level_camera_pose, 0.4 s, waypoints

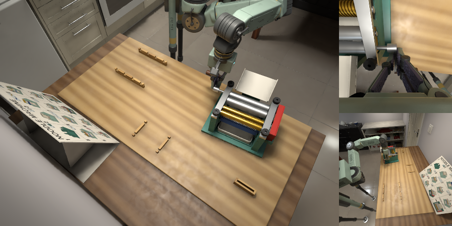R 162 666 576, 0 100 0, -88 0 47, 5. Base. Camera 795, -3 83 55, 100 3 0
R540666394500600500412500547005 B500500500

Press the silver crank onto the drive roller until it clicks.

R543666393500600500412500548000 B500499500
